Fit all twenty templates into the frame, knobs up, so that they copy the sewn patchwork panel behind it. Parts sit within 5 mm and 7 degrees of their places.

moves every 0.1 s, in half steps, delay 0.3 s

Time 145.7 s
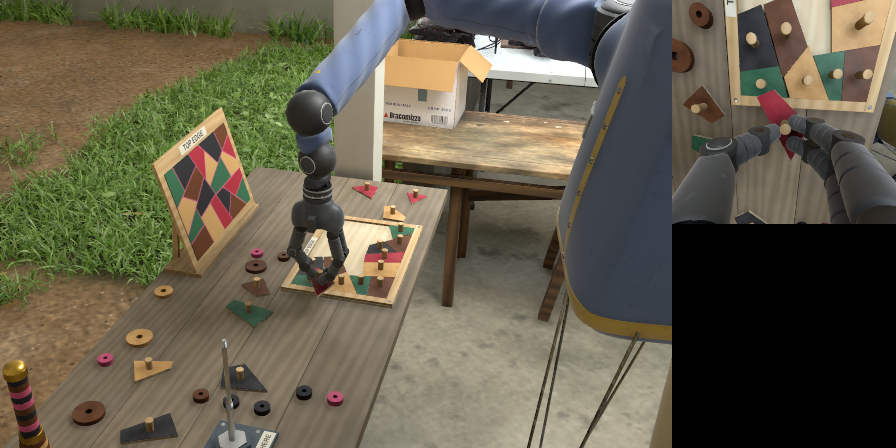C528 R491717606499600500595501469007t500484676i515515679m485514678e541587687

R561498610501520498500e622500557
R561498610501520498500e624500551
R561498608500520500500e625500543
R561498608502520501500e622500535
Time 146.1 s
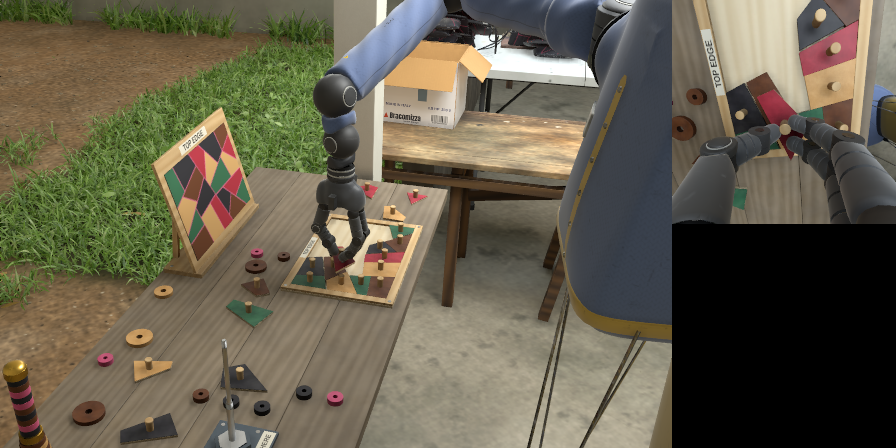C528 R503717630499600500590501456007t500484676i515515679m485514678e565586701

R560498607503520499500
R557498604501518498500
R549502590500516500500
R540508575502514501500
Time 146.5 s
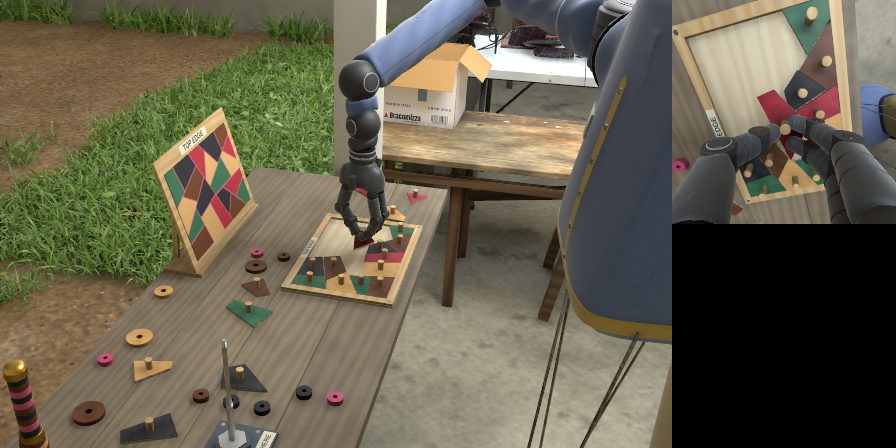C528 R516717653499600500582501443007t500484676i515515679m485514678e591586711

R526518547502510501500
R513526525
R507526509
R502520501
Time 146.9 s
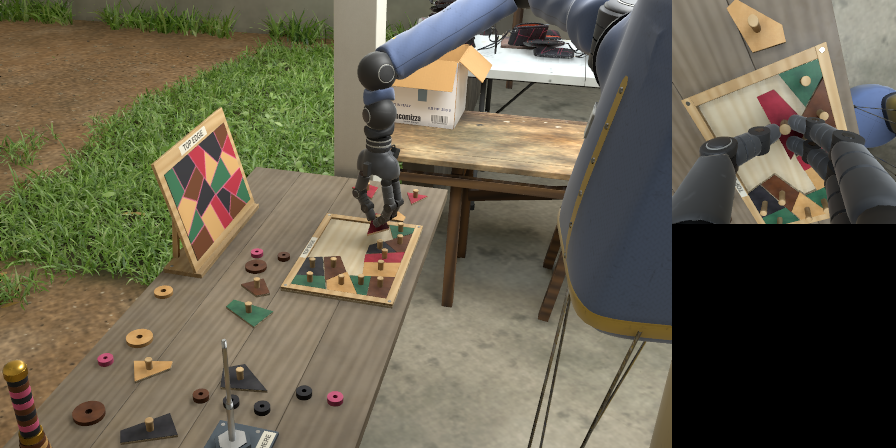C528 R525719672499600500575500434007t500484676i515515679m485514678e612587714

R502510496
hold
hold
R503496499
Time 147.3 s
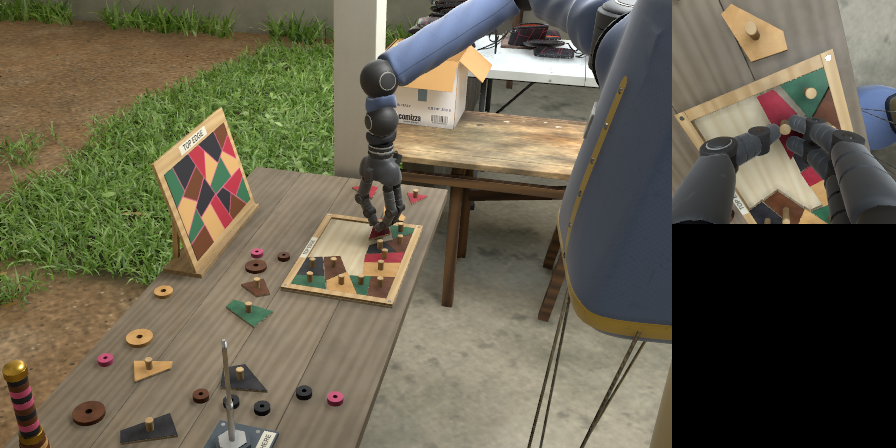C528 R526724674499600500575501433007t500484676i515515679m485514678e613589714

Re494492500
hold
R499496497500502500500
R503500497500506500500
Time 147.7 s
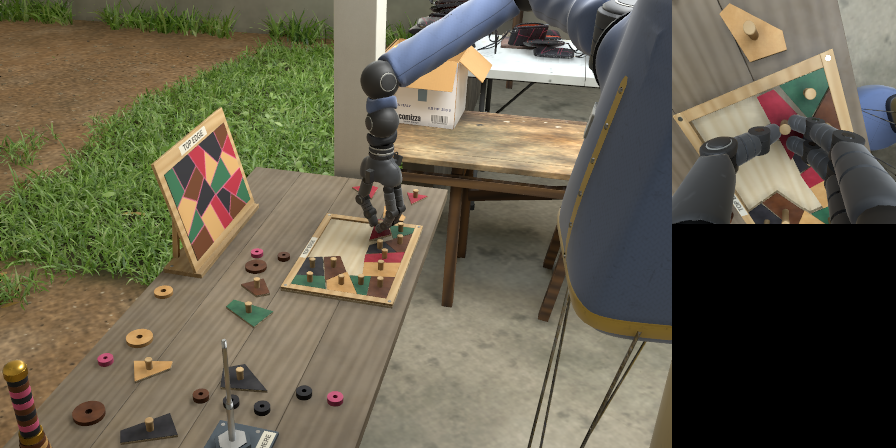C528 R527725674499600500575501433007t500484676i515515679m485514678e613589714

R503502499500506500500
R503502499500504500500
R501504498
R502508496
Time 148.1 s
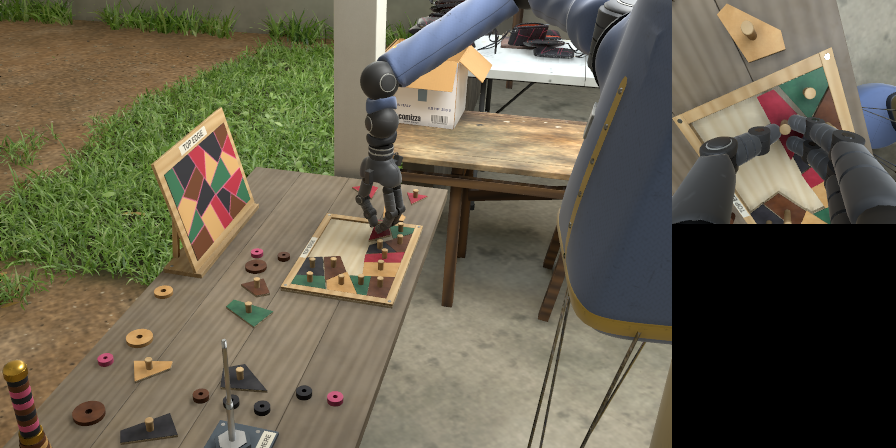C528 R527725674499600500573501431007t500484676i515515679m485514678e613588714

R503508497
R506504496
R508500497
R510500496
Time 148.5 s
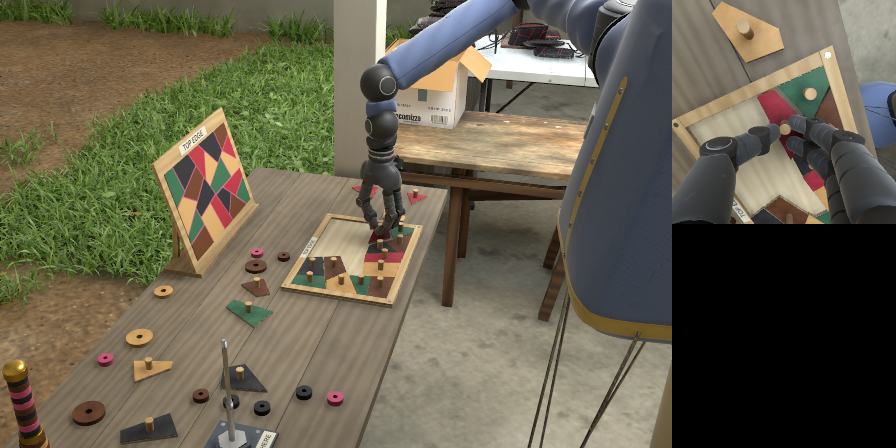C528 R527727674499600500572500431007t500484676i515515679m485514678e612588714

hold
R503500497
Rt500501500i500498499
R503500499t500500501i500500501
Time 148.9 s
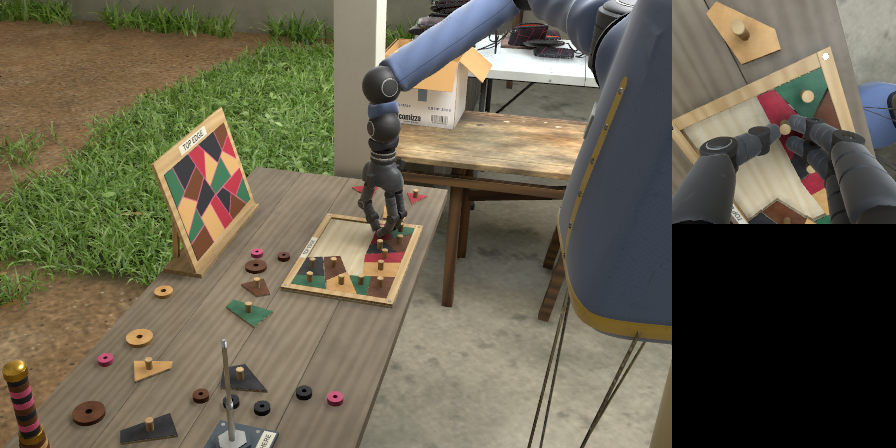C528 R528728674499600500572500431007t500484676i515514679m485514678e613589714

Rt500498500i500502500m500502500
Rt500497500i500503500m500503500
Rt500496499i500505499m500505500
Rt500496500i500505500
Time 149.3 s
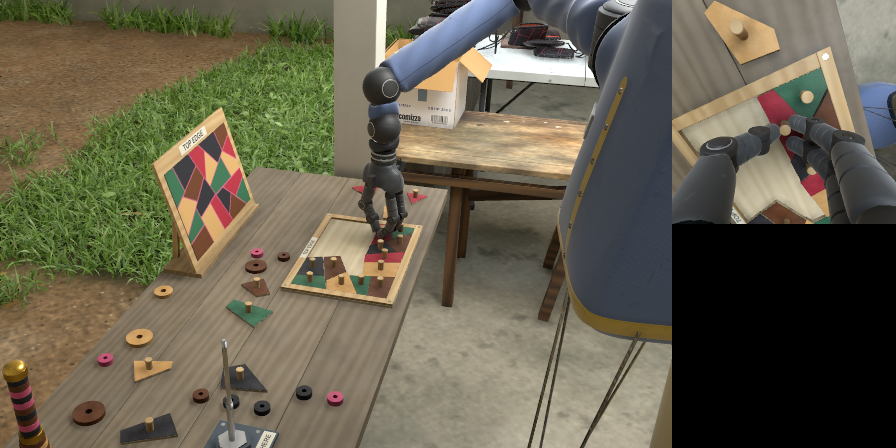C528 R528728674499600500572500431008t500484677i515515679m485514678e613589714

hold
hold
Rm500501500
R502498496
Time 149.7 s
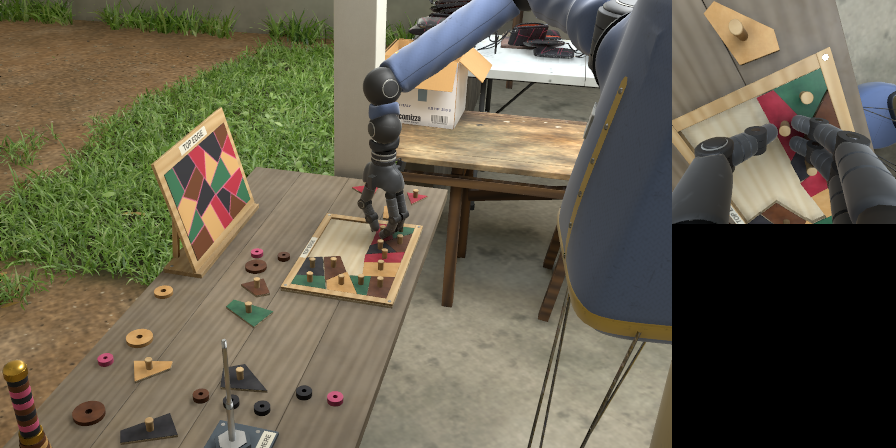C528 R528728674499600500572500431018t500479677i515520679m485519678e613589714

Ri500500499
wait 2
R501488498
R501476498
R501462498
R498454495500498500500
R486452481500492500500
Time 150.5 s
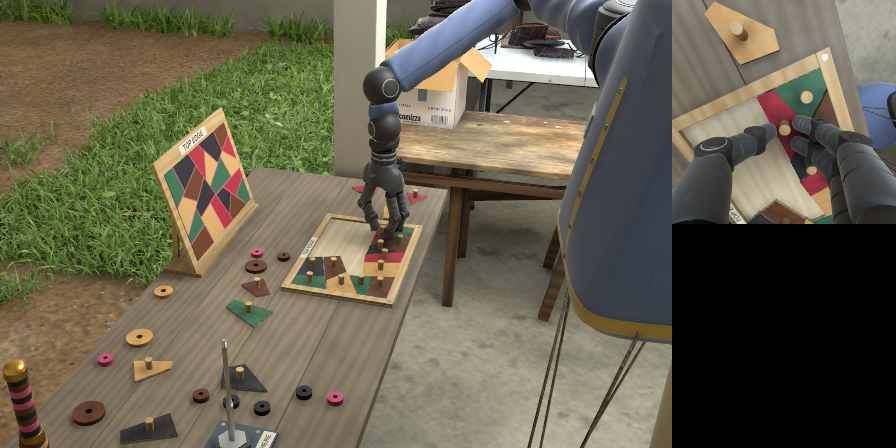C528 R528727674499600500572500431019t500479677i515520678m485520678e613589714

R470458468501482498500
R447474450503470499500
R429488432502460501500
R415496417500452500500
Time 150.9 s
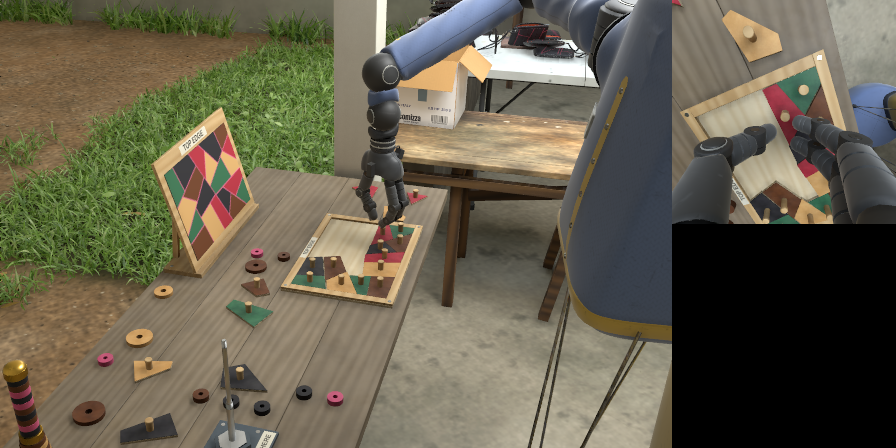C528 R526719672499600500575501434019t500479677i515520678m485520678e615587714

R409496412500448500500e371492471
R406494409500446500500e368490463
R406494407500446500500e372490460
R407496410500446500500
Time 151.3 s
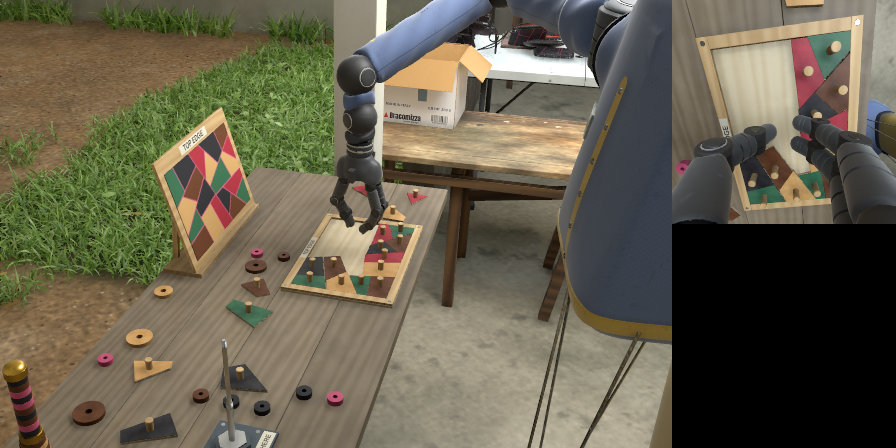C528 R511717657499600500591501459019t500479677i515520678m485520678e596586712

R407494410499446502500
R407496410499446502500
R407496412499446502500e390498435
R409496412500448500500e392494431
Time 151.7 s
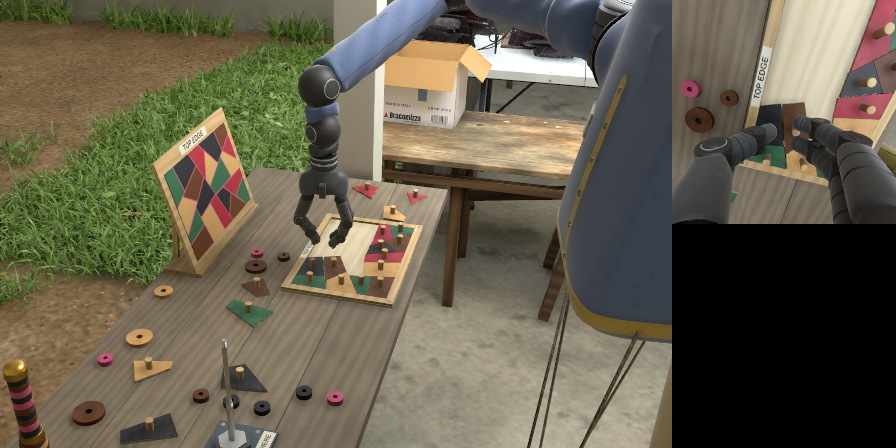C528 R491717639500600500600500498019t500479677i515520678m485520678e568584702

R412494416501450503500e402492429
R427494426501458503500
R446498443499466502500
R467496465499480502500
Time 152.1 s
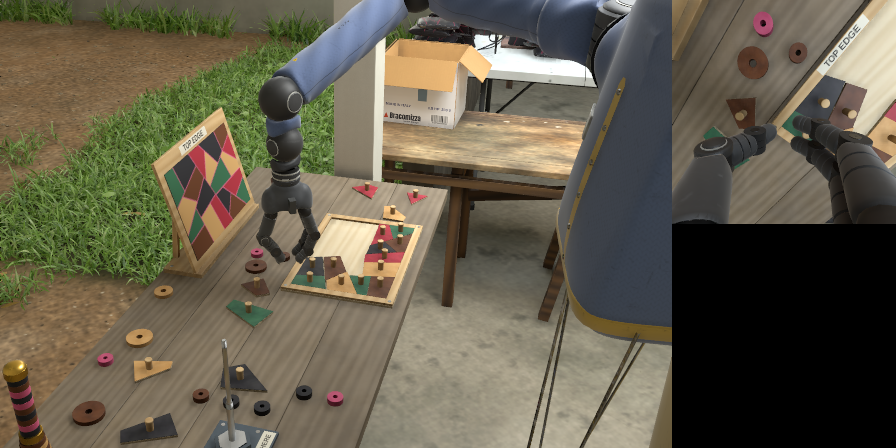C528 R471717620500600499593500536019t500479677i515520678m485520678e544583688

R485496483499490502500
R498496495
R501496498
hold
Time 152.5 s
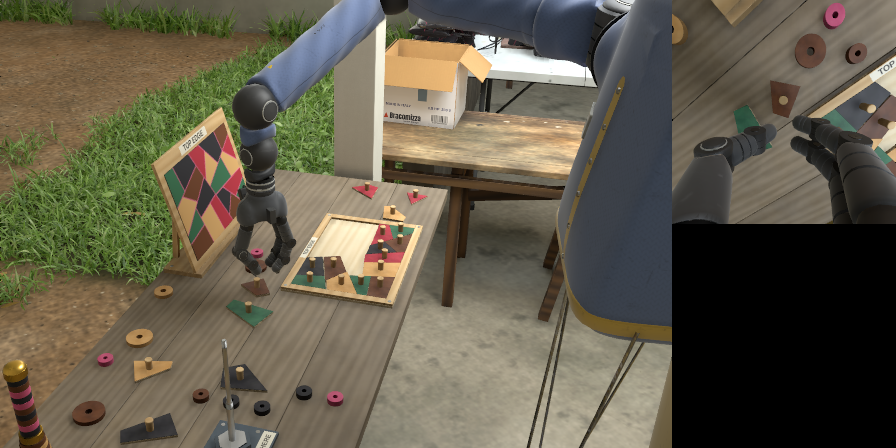C528 R460717610500600499584500554019t500479677i515520678m485520678e530582678

hold
R496506505
R489518515
R486534522
R486542524
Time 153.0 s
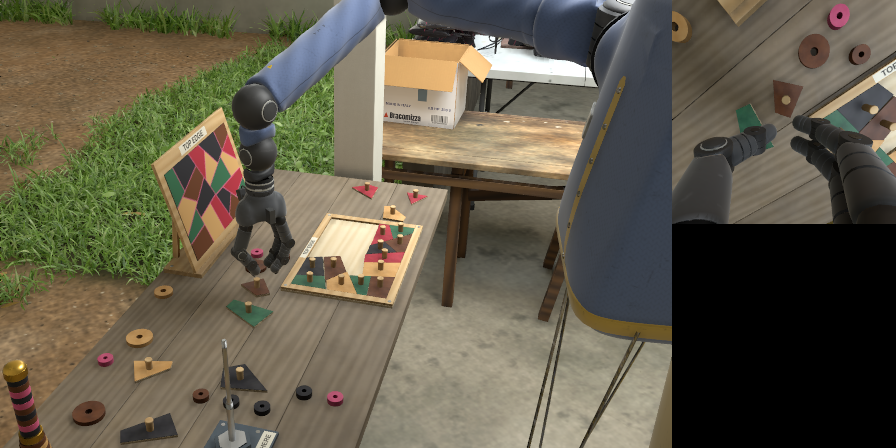C528 R460717610499600499583501555019t500479677i515520678m485520678e530582677

R488542519
R494534510t500505500i500497500m500496500
R497520501i500496500
R501510498t500505500m500496500
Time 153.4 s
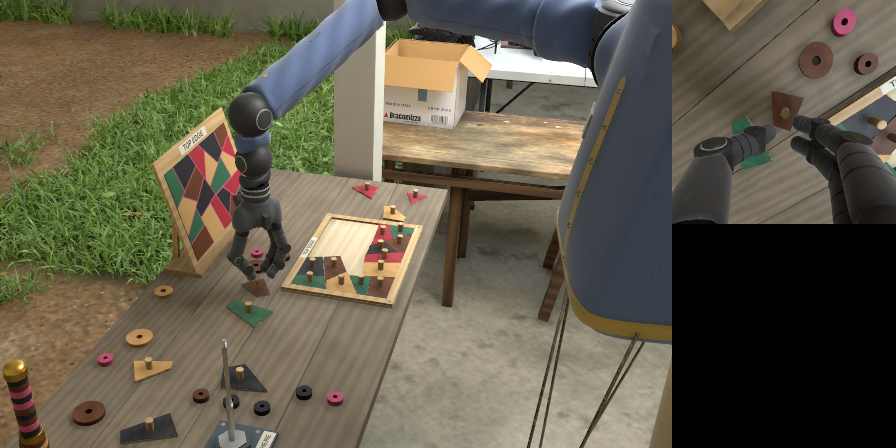C528 R457724614500600499583501555019t500479677i515520678m485520678e529586677

Ri500496500m500496500
R503500499t500502499i500499500m500499500
Rt500502499
Rt500503499i500499500m500499500
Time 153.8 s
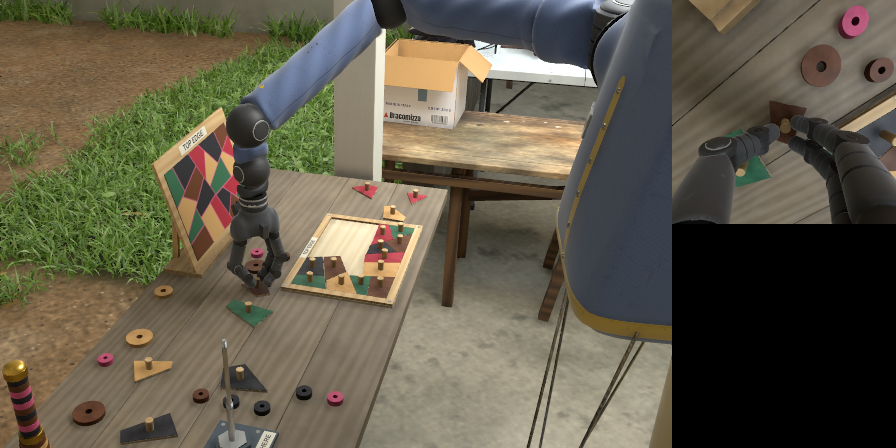C528 R456729616500600499583501555011t500484677i515517678m485516678e529589676

hold
hold
R501486498t500501500i500498499
R501474498
R503460499500502500500i500497499
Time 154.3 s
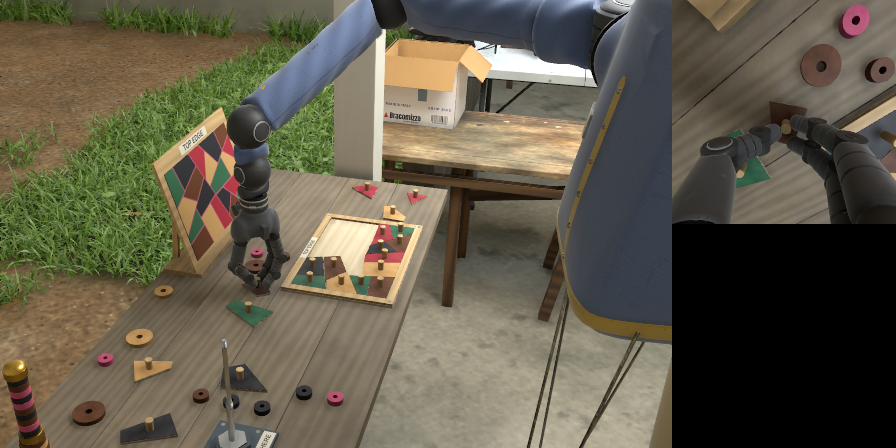C528 R456730616499600499583501555008t500486676i515517678m485514678e529589676

R504454500500506500500e504474506
R510452508500518500500
R516456520501534498500
R527474539501556498500
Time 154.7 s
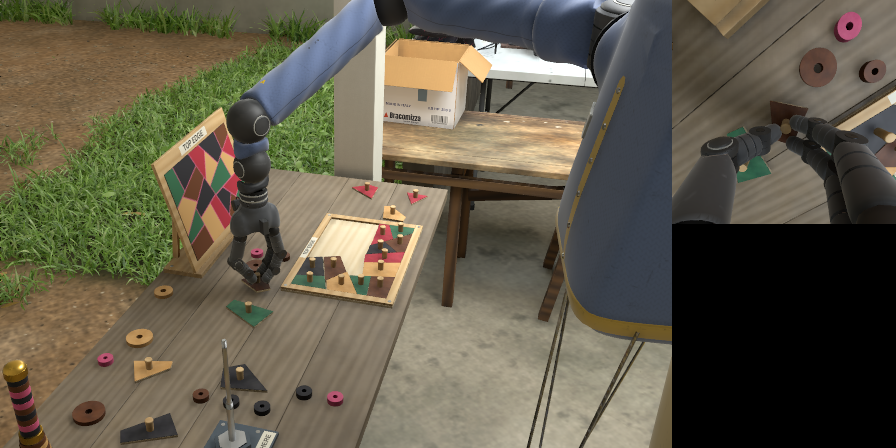C528 R456725616499600499584501555007t500485677i515517678m485514678e530587677

R535486551500578500500
R543496563500592500500
R545496564500598500500e561516545
R544498566500602500500e559516542
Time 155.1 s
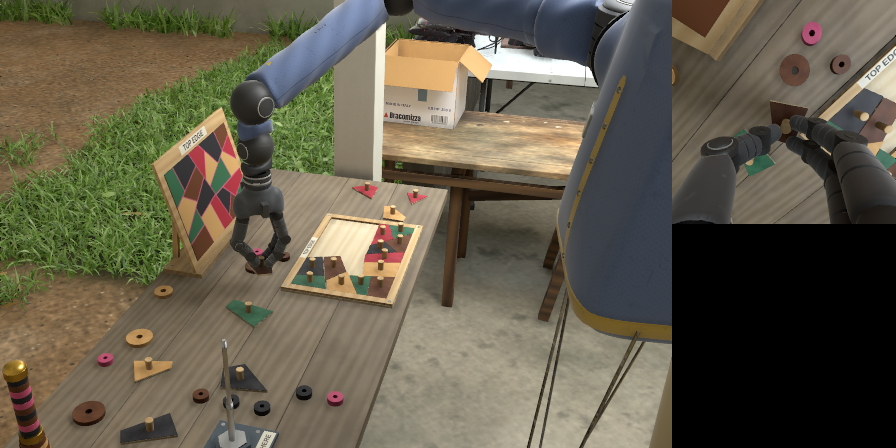C528 R459717621499600499594501533007t500485677i515516678m485514678e535584682

R542496565500602500500e562516539
R544498566500602500500e562518539
R544498566500602500500e562516534
R547502565501602498500e561522532
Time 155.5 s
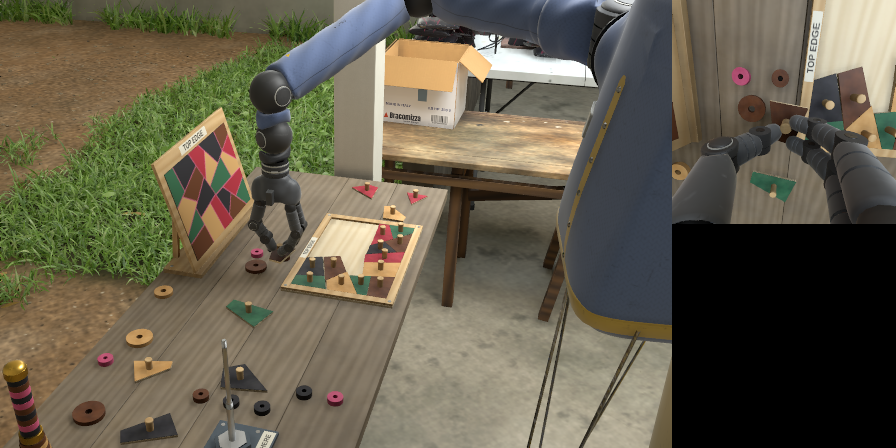C528 R467717635499600500594501465007t500485677i515516678m485514678e548587692

R543492568500602500500e561512530
R547502565501600498500e562516528
R544496566500602500500e562508528
R544498566502602501500e562508523
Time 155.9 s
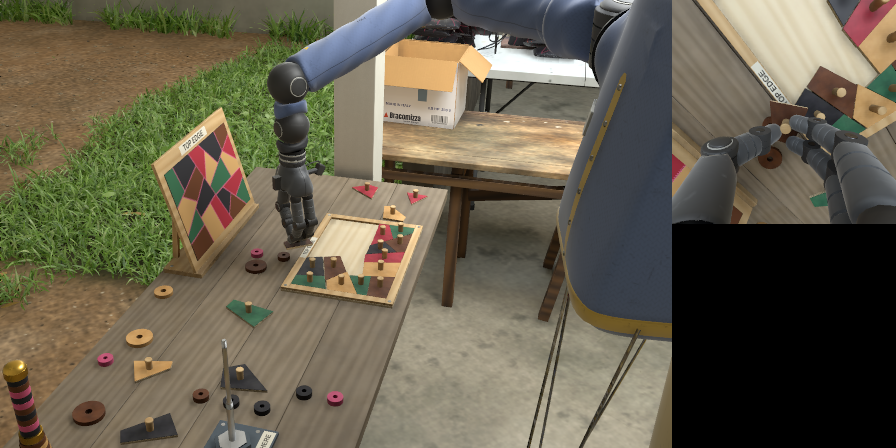C528 R476717649499600500545500411007t500485677i515516678m485514678e562589699

R544498566503602499500e562510523
R542494567500602500500e557504519
R544500566500602500500e561512519
R543494568500600500500e562504517
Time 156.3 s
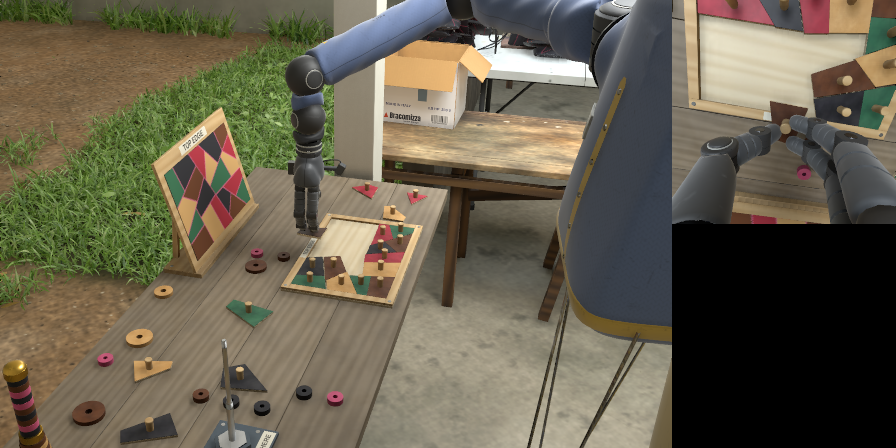C528 R486718664500600501473501404007t500485677i515516678m485514678e576592706

R545500564501598498500e555506514
R537500557500586500500e547506511
R531506545500572500500e536504508
R521516528500548500500
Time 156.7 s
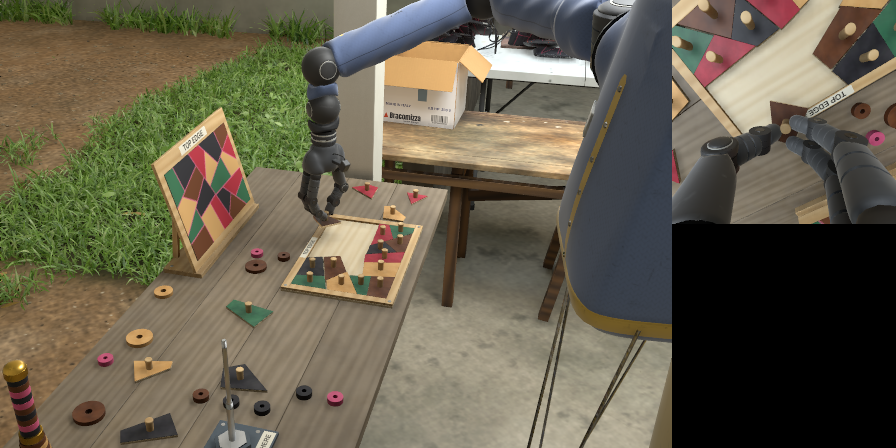C528 R494717678500600500415501447007t500485677i515516678m485514678e589593710

R512526514502528501500
R507528505
R504522502
R501510498500500500500
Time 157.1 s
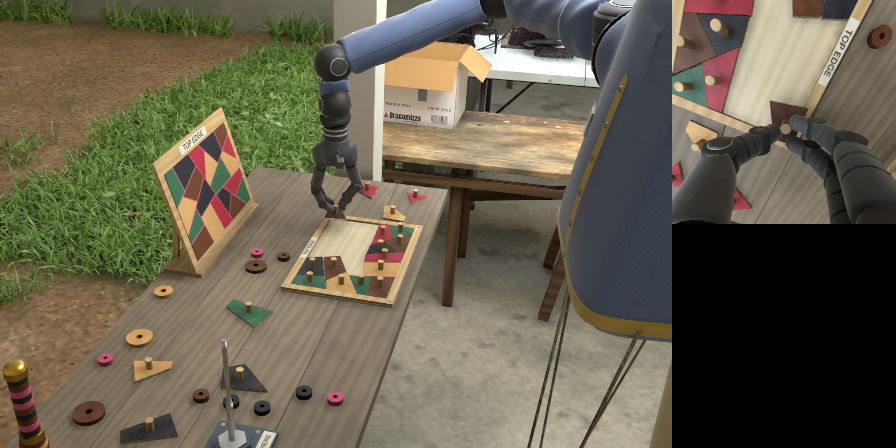C528 R501719689501600500400501496007t500485677i515516678m485514678e597593712

hold
hold
hold
hold
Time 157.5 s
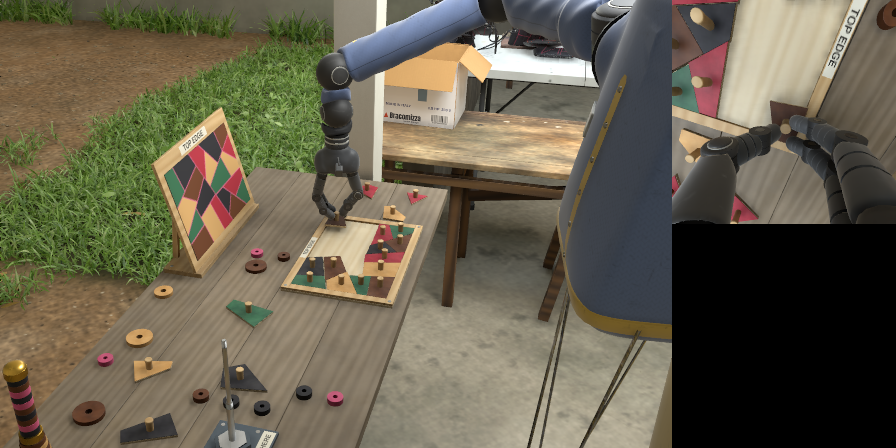C528 R501725690501600500400501502007t500485677i515516678m485514678e596595711

hold
R501496498
hold
hold
R502496496
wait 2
R503500499
R503504499
R503508497
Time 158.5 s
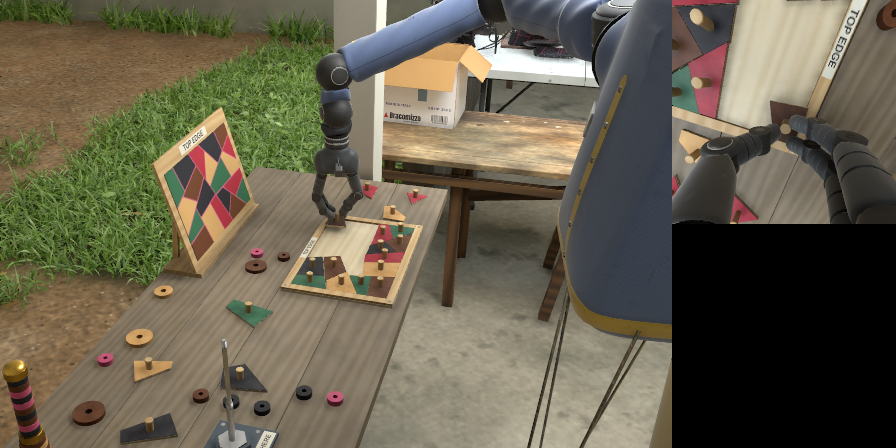C528 R501724690501600500400501501007t500485677i515516678m485514678e596595711

R502510496
R500506500
R499502502
R499498502
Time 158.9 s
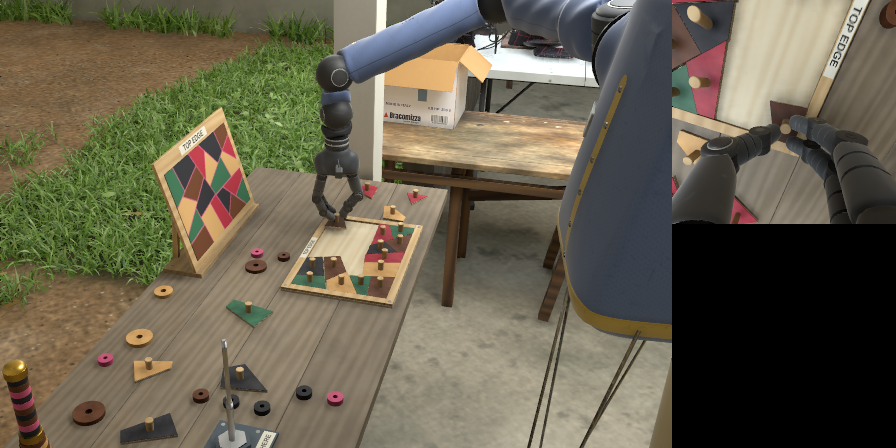C528 R501726690501600500400501501007t500485677i515516678m485514678e596595711

R499498502
hold
R501500498
R501500498t500501500i500499500
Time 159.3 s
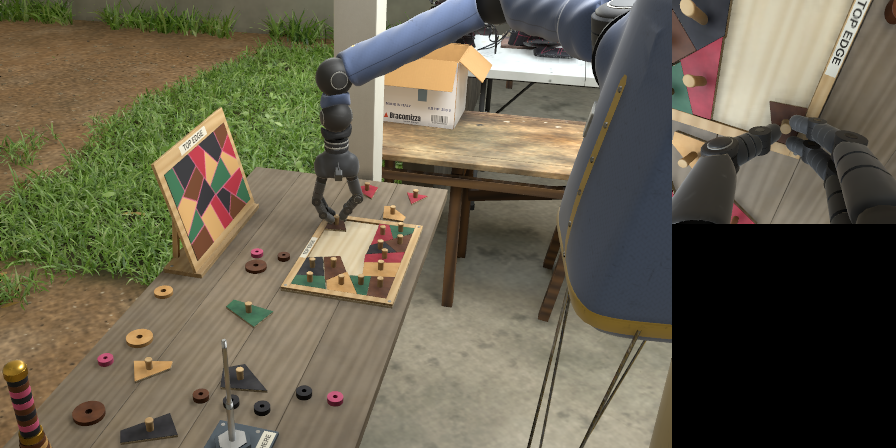C528 R501727690501600500400501501007t500485677i515516678m485514678e596596711

Rt500499500i500501500m500501500
Rt500498500i500503500m500503500
Rt500496500i500504500m500504500
Rt500495500i500504500m500505500
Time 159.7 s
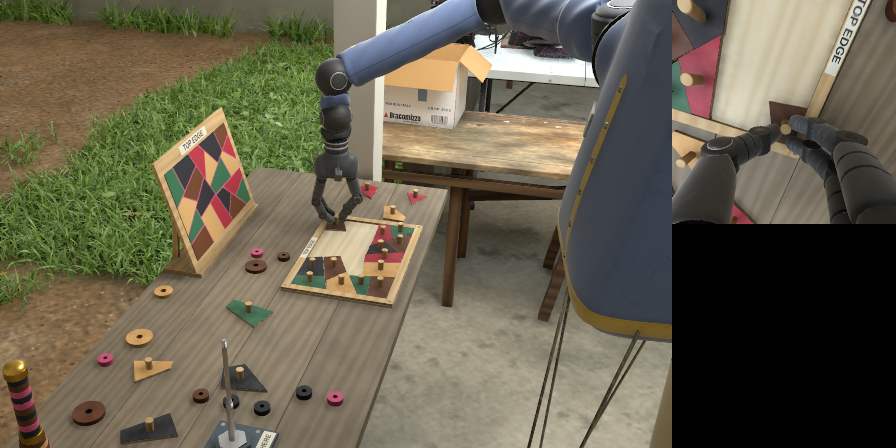C528 R501728691501600500400501501007t500485677i515516678m485514678e595596711

Ri500501500
Rt500497500
hold
R501498498
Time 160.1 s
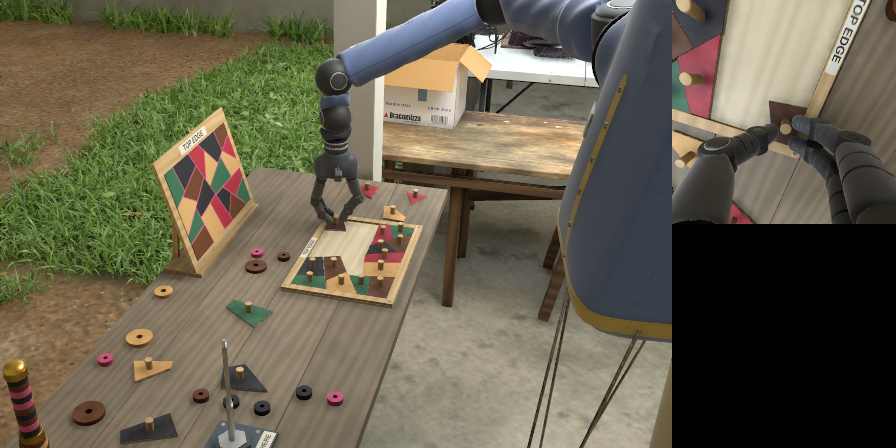C528 R501728691501600500400501501015t500481677i515520678m485518678e595596711

hold
hold
hold
R503488497
R503478497
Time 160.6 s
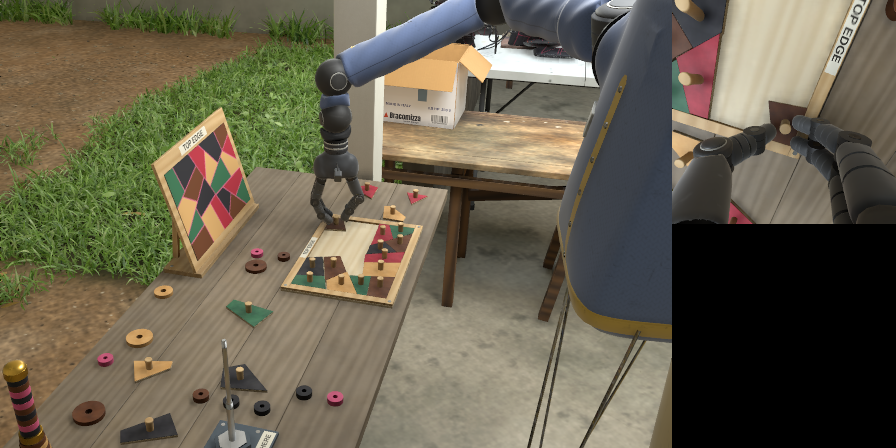C528 R501728691501600500400501501019t500478677i515520678m485520678e595596711

R503464499
R504456500
R512456507
R525462517
R546474536
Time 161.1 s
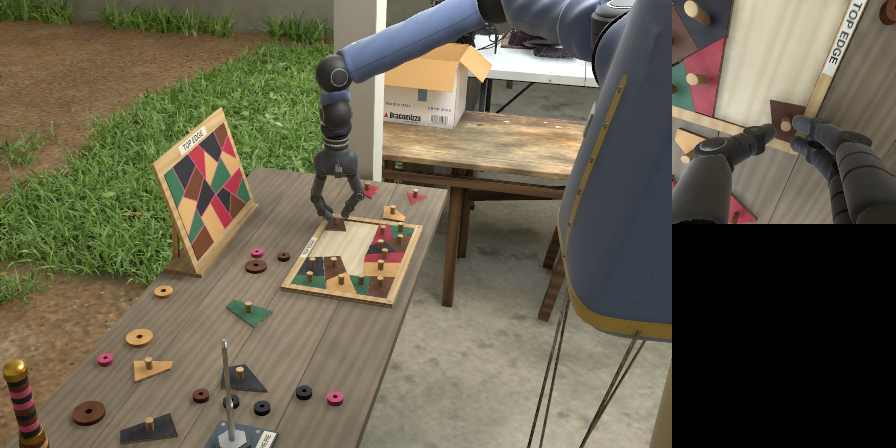C528 R501725691501600500400501501019t500478677i515520678m485520678e597595711

R565486553500498500500
R581496566
R589498573
R593498578
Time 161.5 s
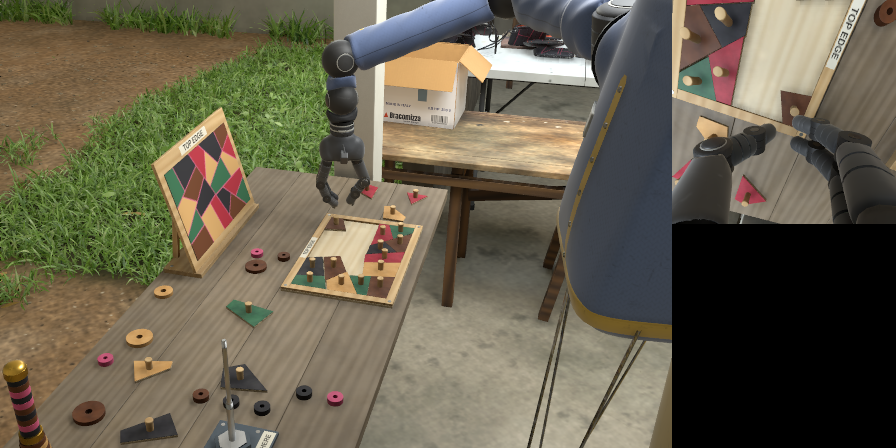C528 R506717695501600500400501502019t500478677i515520678m485520678e604593713

R593496578
R593496578
R593496579500498500500
R592498577
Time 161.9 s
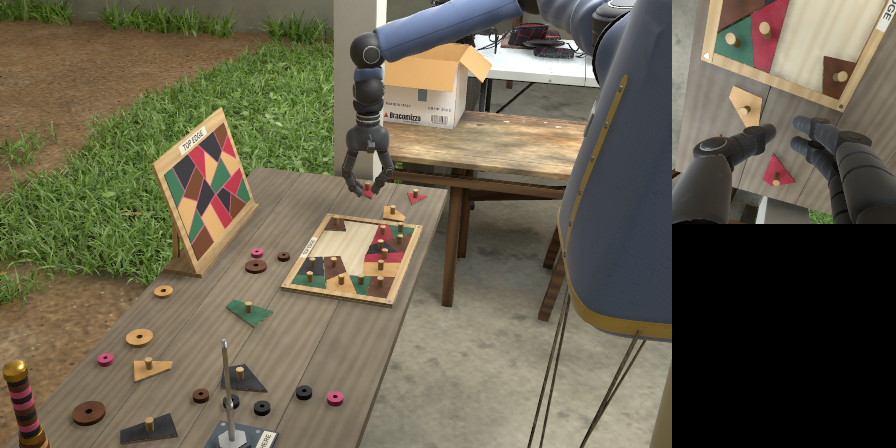C528 R523717710501600500400501500019t500478677i515520678m485520678e622591715

R587498573
R571498558
R553496544
R531496524
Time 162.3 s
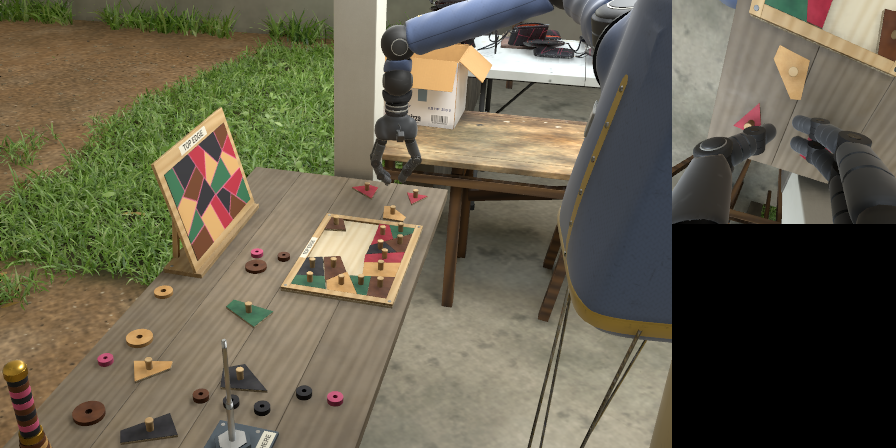C528 R543717728501600500400501499019t500478677i515520678m485520678e640588714

R517496511
hold
hold
hold
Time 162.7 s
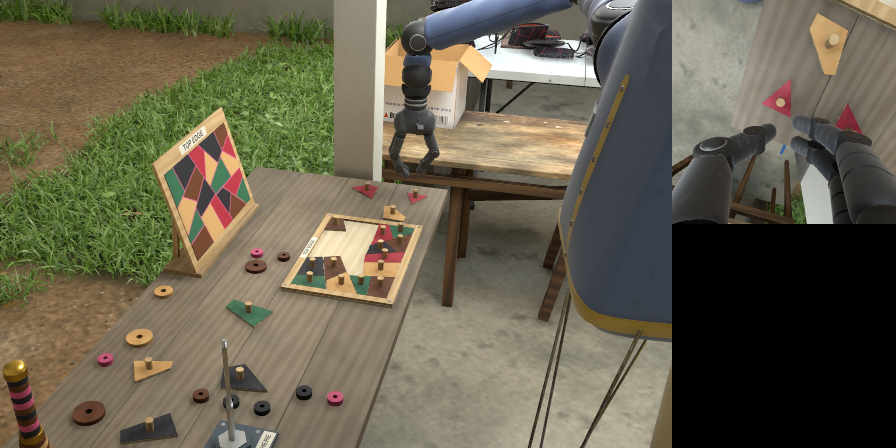C528 R554717738501600500400501499019t500478677i515520678m485520678e649586713

R503506488
R503518477
R504530469
R506538466
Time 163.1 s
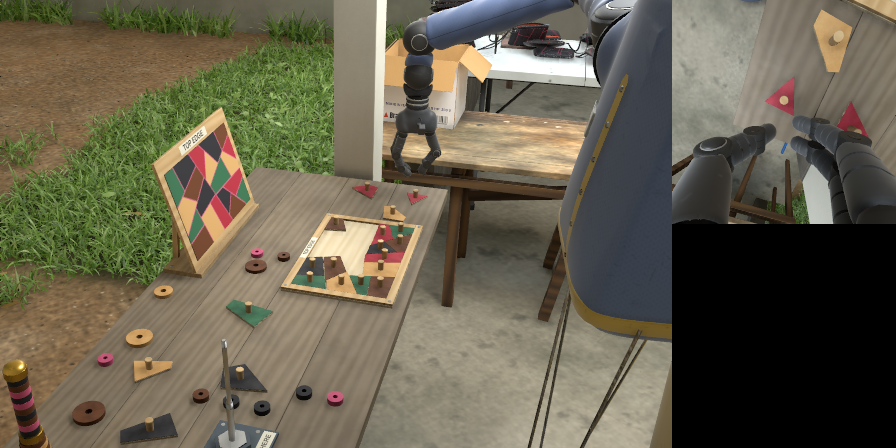C528 R555717738501600500400501499019t500478677i515520678m485520678e650586713

R505540472
R503532482t500505500i500496500m500496500
R504520491t500506500i500495500
R502510496t500506500i500495500m500495500
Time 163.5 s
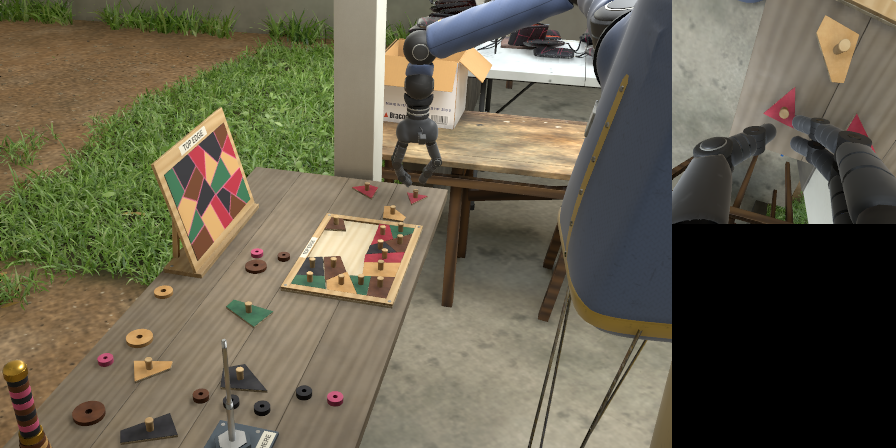C528 R556723733501600500400501499019t500478677i515520678m485520678e648587713

R501502498t500502499i500499500m500499500
Rt500502499i500499500m500499500
Rt500502499i500498499m500499500
Ri500497499
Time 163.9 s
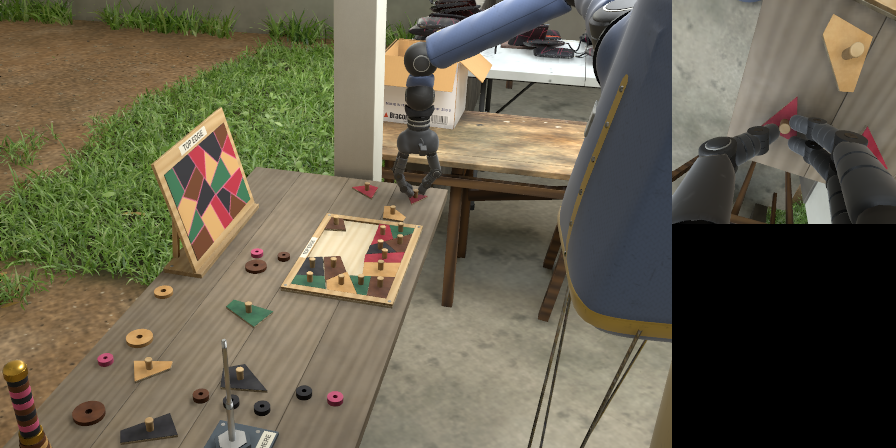C528 R556729731501600500400501499010t500484677i515516678m485516678e647588713

hold
hold
R502486496
R502474496
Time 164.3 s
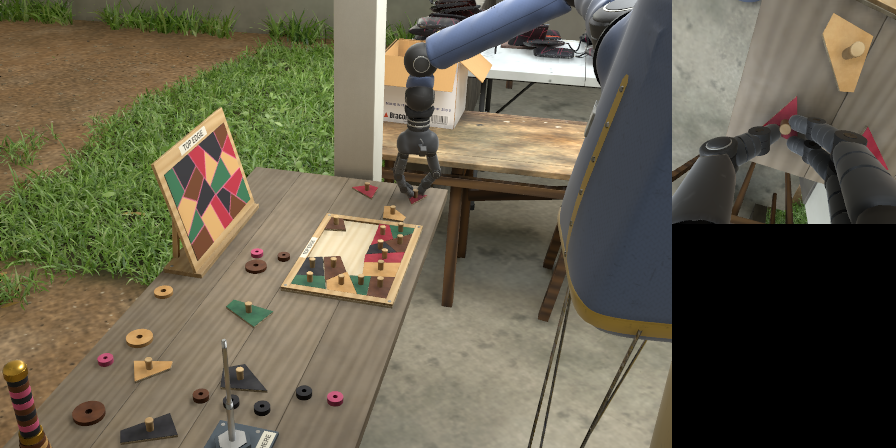C528 R556729731501600500400501499008t500485676i515516678m485515678e646588713

R502460496500498500500
R496450494500494500500
R483450482500480500500
R470460468500460500500
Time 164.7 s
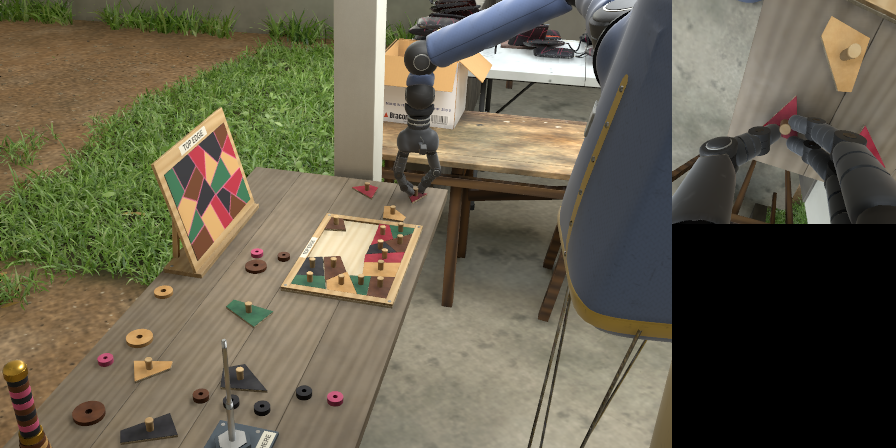C528 R556727731501600500400501499008t500485676i515515678m485514678e648587713

R450476449500436500500
R434490434500416500500
R421496424500402500500
R419496419500396500500
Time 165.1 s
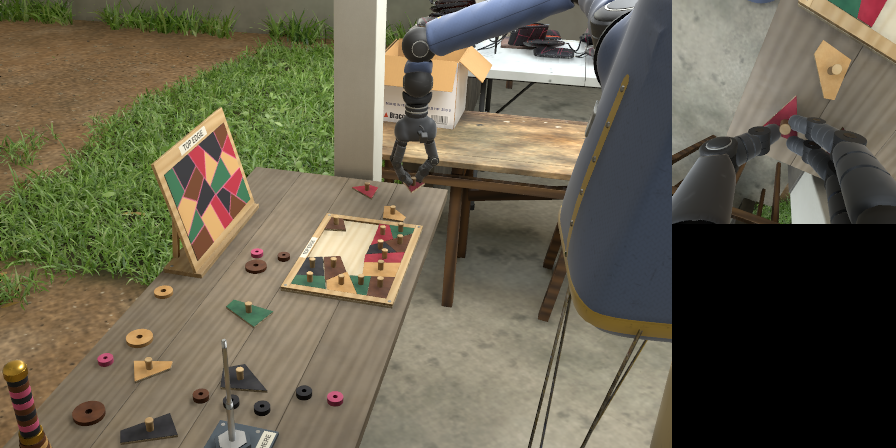C528 R552718728500600501401500484007t500485676i515515678m485514678e648586713

R419494419500394500500
R421496420500394500500e412504505
R421496420500394500500e409498501
R413496416500388500500e401498498
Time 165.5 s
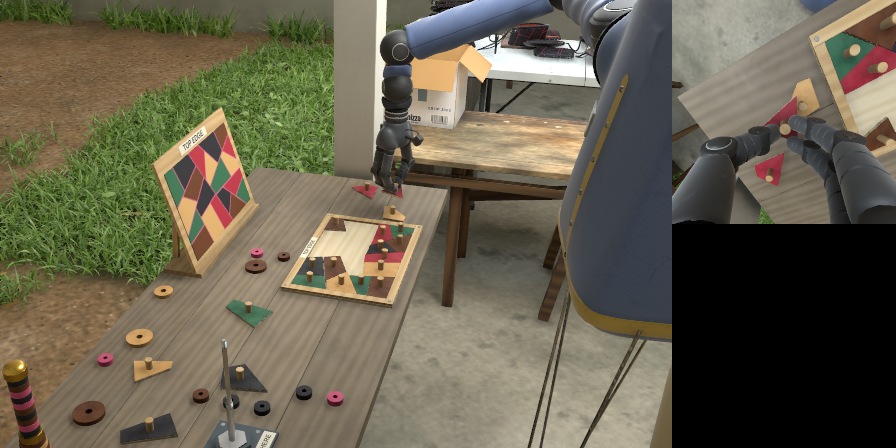C528 R537717713500600501433501426007t500485676i515515678m485514678e636590714

R418498421500396500500e403508494
R437502437500418500500e427504494
R461516458499446502500
R478526476501468503500
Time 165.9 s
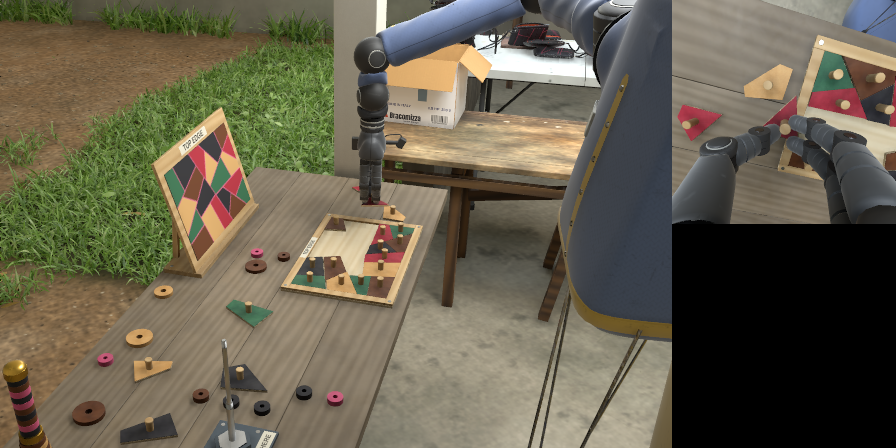C528 R520718697500600500501500400007t500485676i515515678m485514678e617591715

R494528489499486502500
R500522496
R503512499500500500500
hold
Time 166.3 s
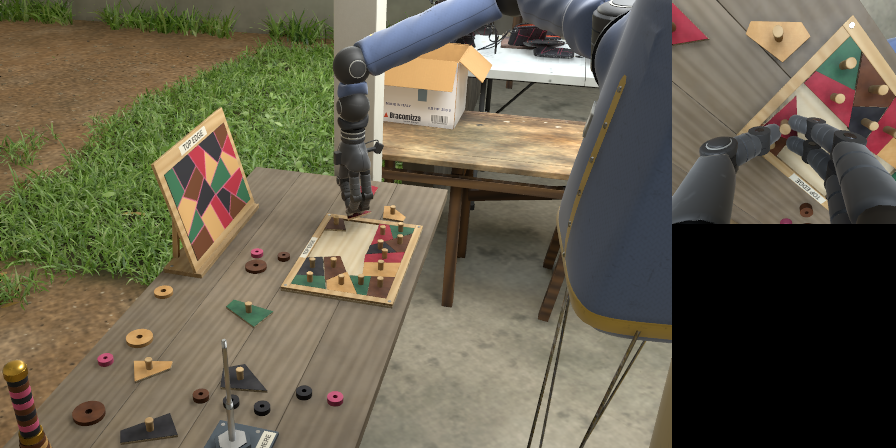C528 R510721688500600501543501410007t500485676i515515678m485514678e605592713

hold
hold
R502500496
R503506497500502500500
